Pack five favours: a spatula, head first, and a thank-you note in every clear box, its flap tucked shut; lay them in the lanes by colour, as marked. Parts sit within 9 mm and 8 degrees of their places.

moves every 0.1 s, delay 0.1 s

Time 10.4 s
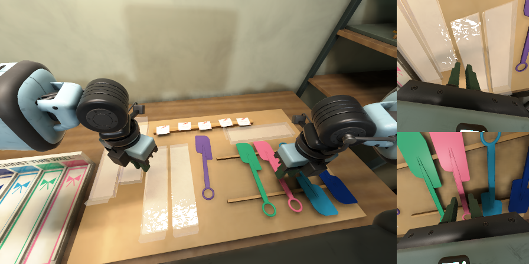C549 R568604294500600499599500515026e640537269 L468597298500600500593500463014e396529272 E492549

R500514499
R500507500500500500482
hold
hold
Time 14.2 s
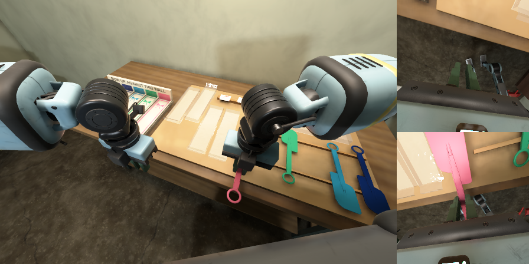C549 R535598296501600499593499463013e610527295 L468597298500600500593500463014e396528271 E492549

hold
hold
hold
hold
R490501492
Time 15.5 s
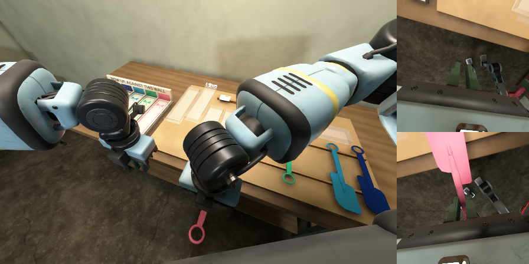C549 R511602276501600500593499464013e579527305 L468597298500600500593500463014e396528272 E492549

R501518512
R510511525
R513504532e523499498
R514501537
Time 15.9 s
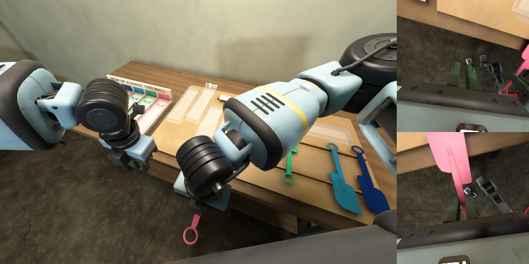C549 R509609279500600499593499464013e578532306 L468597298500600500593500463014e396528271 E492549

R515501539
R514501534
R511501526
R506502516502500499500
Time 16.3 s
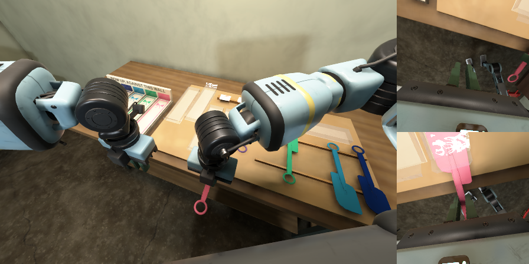C549 R516610295500600499593500464013e590532304 L468597298500600500593500463014e396528271 E492549

R502503507503500499514
R500502502
hold
hold
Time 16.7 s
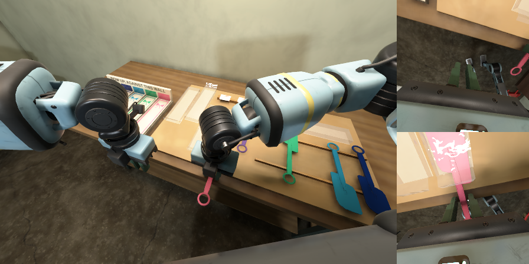C549 R517611298501600502593500464027e590532304 L468597298500600500593500463014e396528271 E492549

R500500500
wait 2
R500488500
R501476502500501499500
R507469509500506499500e510479494
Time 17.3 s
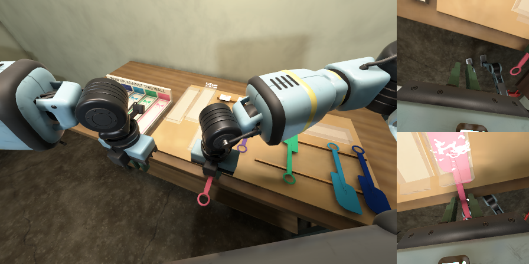C549 R517607298501600502593500464027e590531304 L468597298500600500593500463014e396528271 E492549

R514470519500511500505
R523481530500517501500
R529494539500521500504
R532501542500523500500
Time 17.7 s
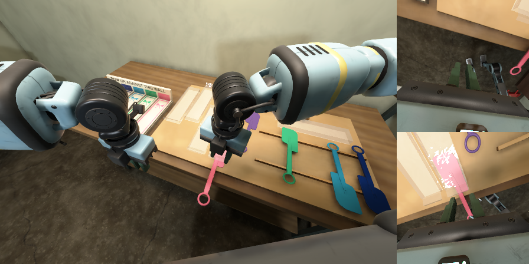C549 R524597308501600502585500447035e597525301 L468597298500600500593500463014e396528272 E492549

R531502543500524500504
R531502543500524500500
R532501543500523500503e514503494
R532501542500523500500e511502495
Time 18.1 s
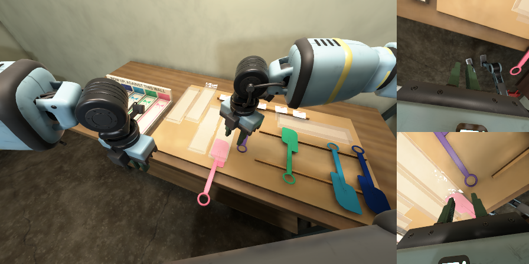C549 R538598326502600501561499421042e606528297 L468597298500600500593500463014e396528271 E492549

R531501542500524500503e507503497
R531502542500524500500e503503499
R531502543501523500503
R531501543501523500500
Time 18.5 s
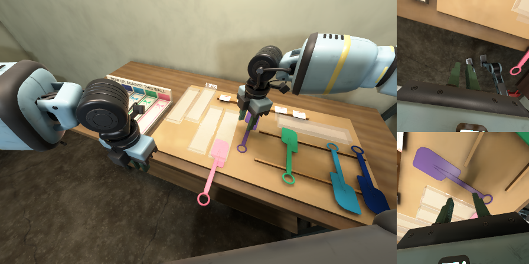C549 R551599345502600500530499405048e609530296 L468597298500600500593500463014e396528272 E492549

R531501542500524501504
R530502542500523501500
R531502542501523500503
R529501540501522500500
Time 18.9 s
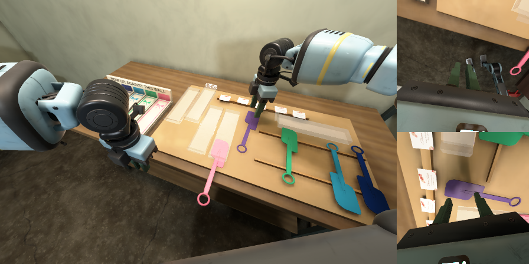C549 R565600363500600499495499400055e606533298 L468597298500600500593500463014e396528272 E492549

R526501537500520500500
R521501531500516500500
R516501523501512500500
R510500513501508499500
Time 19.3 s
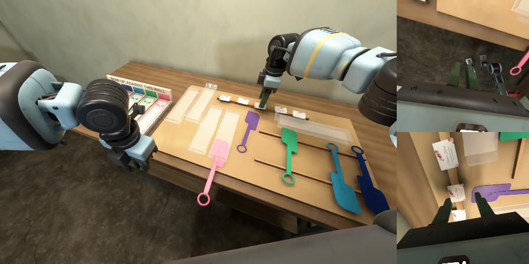C549 R576600377500600499468499405055e596538303 L468597298500600500593500463014e396528271 E492549

hold
R500500501
hold
hold
R499508500500499500497
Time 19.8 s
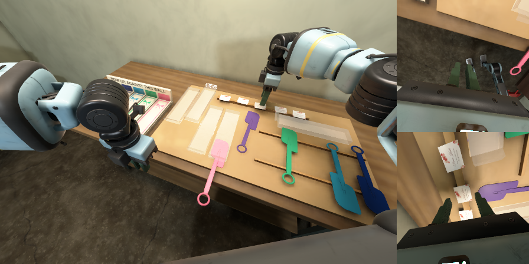C549 R577600379501600500464500407055e591539304 L468597298500600500593500463014e396528272 E492549

R499516500500499501493
R499520500
R500517500
R499511500
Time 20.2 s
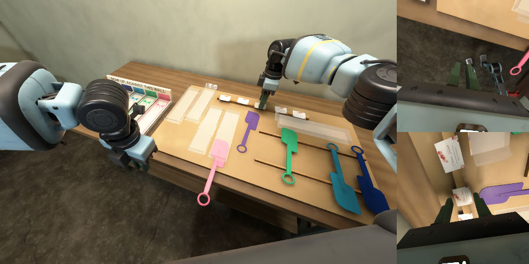C549 R577606379500600499464499407048e591542304 L468597298500600500593500463014e396528272 E492549

R499506500500500500491
hold
R500499500
R500490500
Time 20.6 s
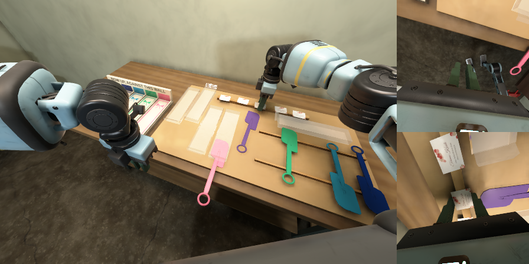C549 R577609380500600499464500407041e590544305 L468597298500600500593500463014e396528272 E492549

R499479498501499500500
R491476488501494500500
R484480477500488500500
R478488468499483500500e528481488
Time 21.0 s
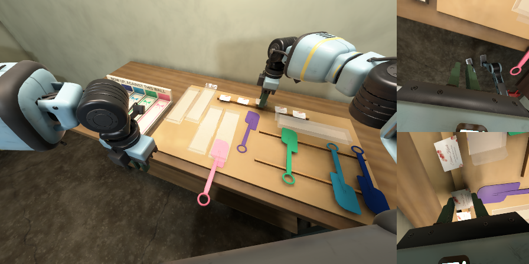C549 R574601376500600500470500405041e598537302 L468597298500600500593500463014e396528272 E492549

R473496462500480500500
R469501457500478500500
R469502456499477500500
R469503456499477500500
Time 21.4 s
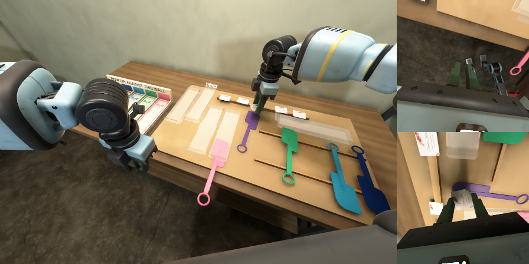C549 R564599362500600501496501400041e606532298 L468597298500600500593500463014e396528271 E492549

R469503457500477500500
R468502457500477500500
R469502457499477500500e498494500
R469502457499477500500
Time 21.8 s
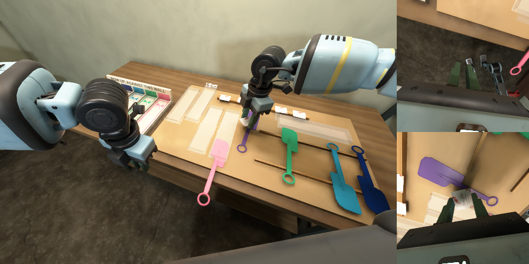C549 R551600343501600501530500404041e610531296 L468597298500600500593500463014e396528271 E492549

R468502457499477500500
R469503457499477500500
R469503456499477500500
R469502456500477500500
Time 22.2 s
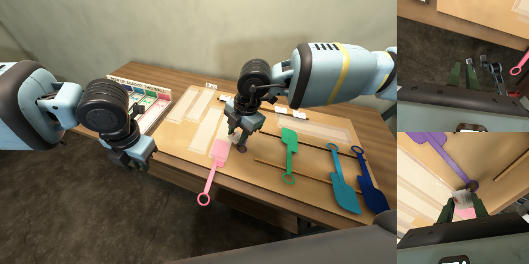C549 R537601325501600500560499420041e607529297 L468597298500600500593500463014e396528272 E492549

R468502456500477500500e480495508
R469502458499478500500e475496509
R470502459499479500500e473497509
R475502465499482501500e475498507
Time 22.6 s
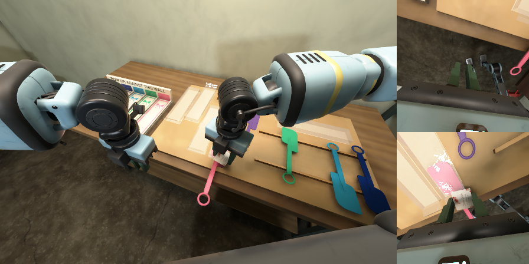C549 R524602306501600500583499445041e598528301 L468597298500600500593500463014e396528272 E492549

R481502473500486501500
R489500485500492500500
R495500494
hold
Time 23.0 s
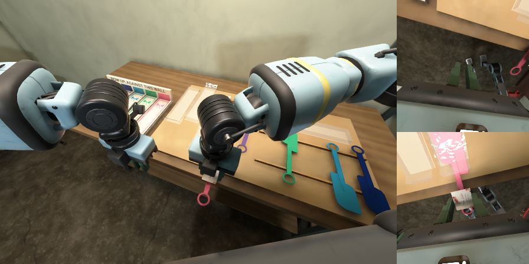C549 R516602294501600500593499463041e589527303 L468597298500600500593500463014e396528272 E492549

hold
hold
hold
R502508503501499500500
R503516505503499499500
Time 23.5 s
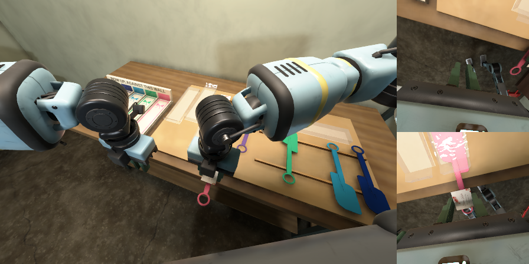C549 R515602294501600500593499464041e589527303 L468597298500600500593500463014e396528272 E492549

R502519504
R500517502501500500500
R500512501
R500506500500500500506
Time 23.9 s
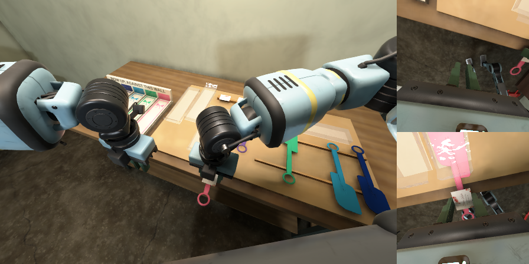C549 R516609296501600502593499464041e588531304 L468597298500600500593500463014e396528271 E492549

hold
hold
R500500500
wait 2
R500488500 L504501497
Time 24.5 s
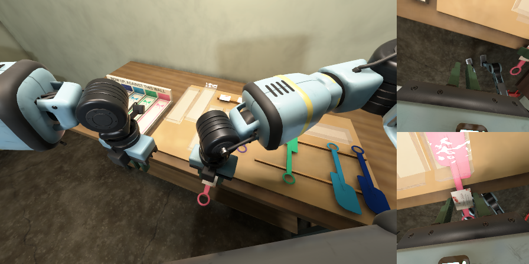C549 R516611296501600502593499464047e588532304 L468597298500600500593500463014e396528271 E492549

R501475502501500500500 L508502494
R506469514503500499500 L509502492
R511472527504500498497e512480493 L510501492
R515484541506500498500 L512502491
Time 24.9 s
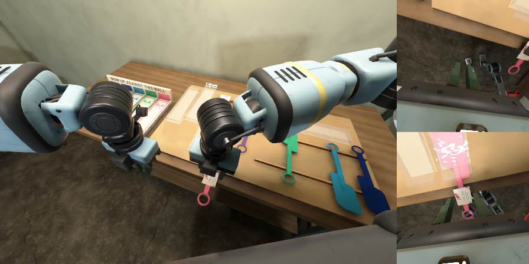C549 R517603298502600504593500464047e590527303 L470597296500600500593500464014e397528273 E492549

R518496549507500497500 L514503489
R521501553508500497500 L516504488
R520502553509500497500 L517503487
R520502554509500497500e506499498 L517503486
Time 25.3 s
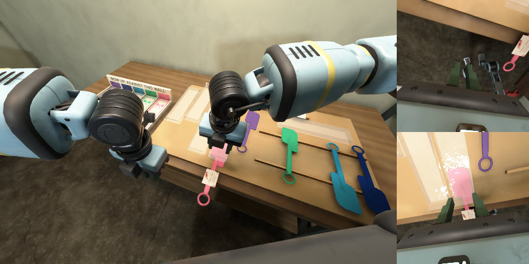C549 R524599317506599514593500464044e595525301 L476598291500600500593500463014e401528275 E492549

R520501553508500497496 L516503486
R520500553509500497500 L516504487
R520502553509500497500 L516504488500499500500
R520502554509500497500 L516503488
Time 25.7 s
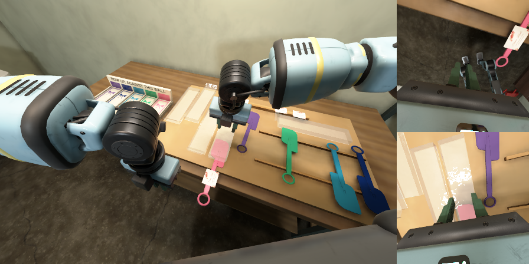C549 R533600340510596526593500464040e597526301 L483600286500600500593500463014e407529279 E492549

R520501553508500497497 L514502489
R518501551508500497500 L511502491
R517501548508500497500 L509502493
R514501539507500497500e491503503 L508502494e509496503
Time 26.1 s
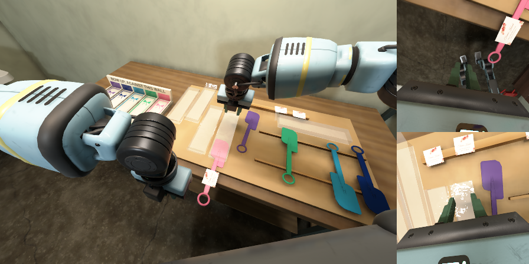C549 R542600363514592536593500464037e596529302 L489601281500600500593500464014e413529282 E492549

R510500528505500498500 L507501494e510498503
R504499515 L504500496e505499501
R501500505502500500500
hold
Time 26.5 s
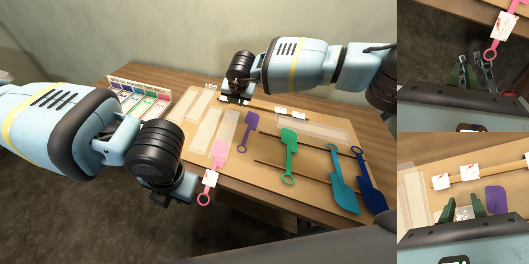C549 R546600376517589543593500464037e593530303 L492601278500600500593500464014e416528283 E492549

hold
R499501499 L500501500
hold
R499501500
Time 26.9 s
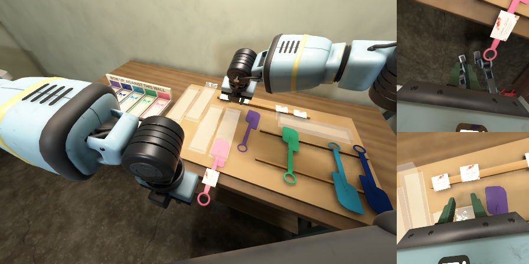C549 R547599375517588544593500464037e593530302 L492600278500600500593500464014e416527282 E492549

R499501500 L500501500
hold
hold
hold
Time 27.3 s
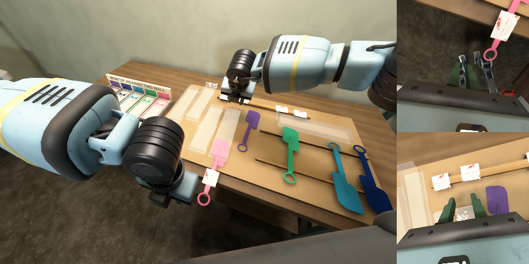C549 R546599375517588544593500464037e593530302 L492600278500600500593500464014e416527282 E492549

L502499499500501500500
R500502499 L507500497
R500508499 L522504490
R501515499 L536510484
R501517499 L536517486
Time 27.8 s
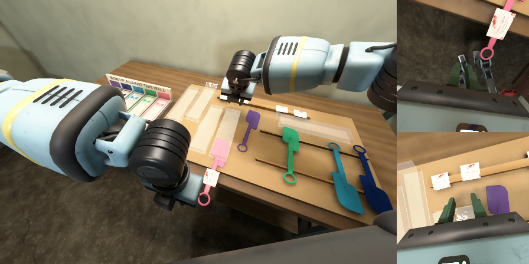C549 R546600375517588544593500464037e593530303 L496601276500600500593499463014e421527284 E492549

R500515499 L526521492
R498510497 L513518499
R498505496 L505511504
R499501496 L502505506502500499500
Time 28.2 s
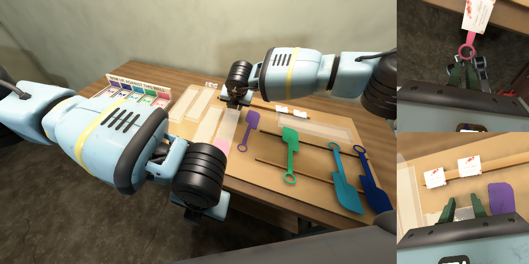C549 R546607374517588544593500464037e593533303 L508608272500600500593500463014e434533288 E492549

R499500496 L502502507504500499500
R498500495 L503500509506500498500
R497500493 L504499511509501496500e500494499
R497501491 L505499513511500495500e499493499
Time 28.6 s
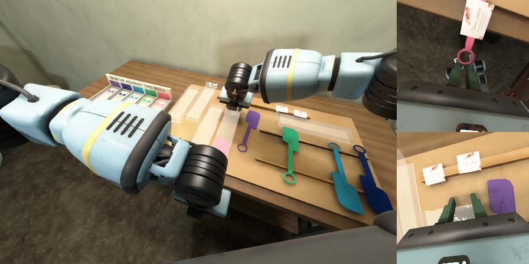C549 R546607372517588544593500464037e593533303 L509610275502600505593500463014e435533288 E492549

R496501489 L506500516513500495500e502493500
R495501488 L506500518515500495500
R495500488 L506500519516500494500
R496500488 L507500519516500494500
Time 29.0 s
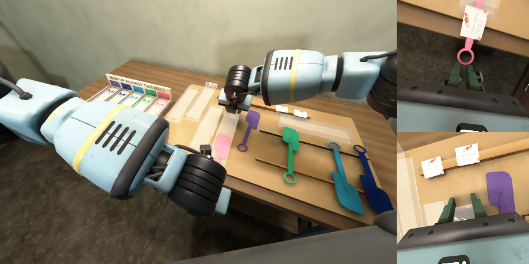C549 R544607368517588544593500464037e594532302 L511609282510597523593500463014e435530288 E492549

R496500488 L507500519515500494500
R496501489 L507500518515500494500
R495501489 L506500517514500495500
R496501490 L506499515513500495500
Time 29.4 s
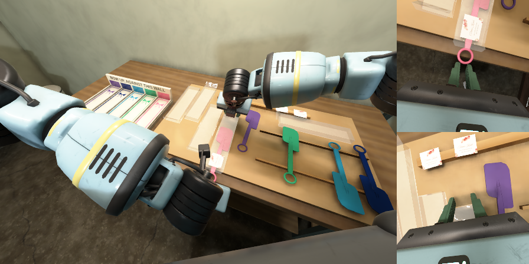C549 R542607363517588544593500464037e595531302 L515609290518588544593499463014e436531288 E492549

R497500492 L505499514511500496500
R498500494 L504500510508500497500
R498500496 L502500505504500498500
L497498495496500502500e500492499
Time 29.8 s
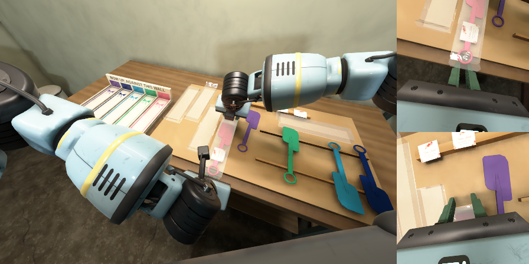C549 R541607359517588544593500464037e595531302 L517609295524578558593499463014e437534289 E492549

L494496487488500505500e497486498
L493490482483500506500
L493484483482500507500
L496478489482500507500
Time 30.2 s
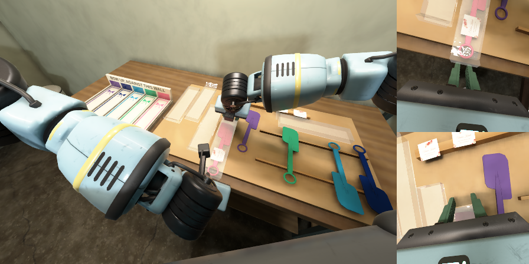C549 R540607359517588544593500464037e595531302 L515607291519587546593499463014e436530288 E492549

R500500500 L500476497482500507500e497482496
L503481506483500506500e501490498
L505489511485500506500e507497500
L505498512489500504500
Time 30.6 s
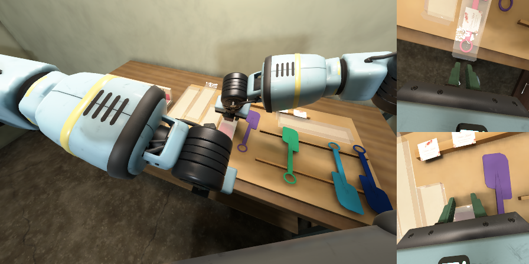C549 R540607359517588544593500464037e595531302 L514599289509597523593500463014e435523286 E492549

L504505511
L502512506498500501500
L500519499498500501500
L499521498497500501500
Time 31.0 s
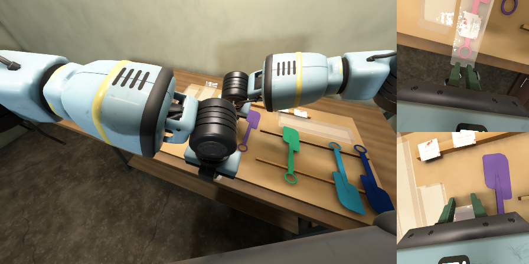C549 R540606359517588544593500464037e595531302 L516599293505599513593500463014e438525287 E492549

L499520499496500501500
R500500499 L500516499497500501500
R499500497 L500512499498500501500
R498500493e499497500 L500507500
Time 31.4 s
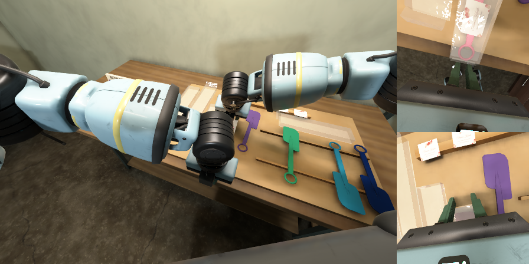C549 R540606358517588544593500464037e596530302 L516608292503600507593500463014e439532288 E492549

R496500490e498496500
R495501489e499498500
R495502488e500500500
R496501490e498497500
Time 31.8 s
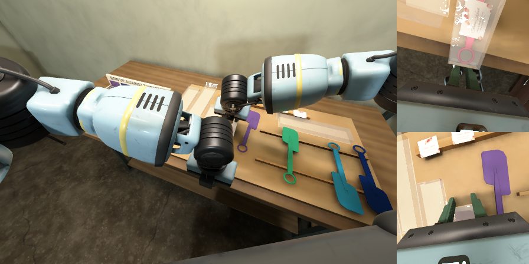C549 R539607356517588544593500464037e595530302 L516610292503600506593500463014e439533289 E492549

R496502490e499498500
hold
hold
hold
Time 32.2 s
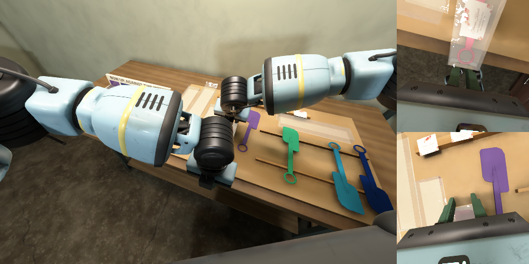C549 R539606355518587545593500464037e595529302 L515610291502600505593500462014e439532289 E492549

R498500499 L499498498501499500500
R500497504 L496496491500499500506
R502486506 L496493490
R505478504499502501504 L499490495499500500508
R517476499498509503500 L500490499e501492499
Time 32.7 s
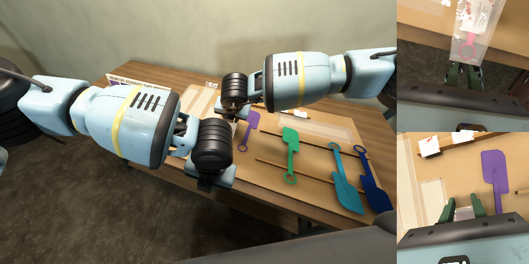C549 R539604356517588544593500464037e596528301 L514608288502600505593500463020e438532288 E492549

R533481497497517505507 L500490500498500501506
R545489495497524508500 L500490500
R551499493496528509506 L500491500498500501512
R552501492496529509500 L502492505
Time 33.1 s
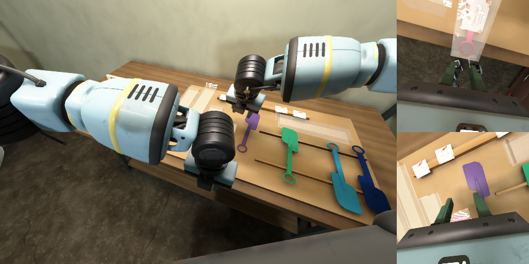C549 R552597355519591537583505444048e605526298 L514605288501600502593500463032e438530288 E492549

R552502492495529509507 L504493510499500500511
R552502493495529509500 L505494513
R552501493496529509506 L505494513499500500512
R551501492496529509500e528503477 L505494512
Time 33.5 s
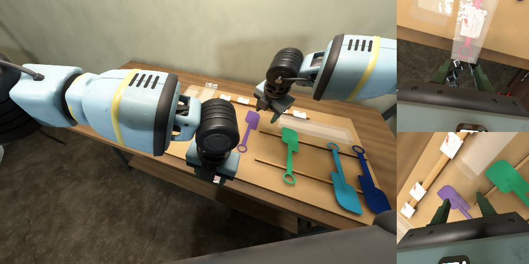C549 R574598352519596522551509414061e620529289 L515602292501600501593499463055e439529288 E492549

R551501492496529509507 L505494512500500501506e507498500
R551501493496529509500 L504496510e507497500
R550500494496529509505 L503497509500500500505e505498500
R549502493495528509500 L502500508e502500500
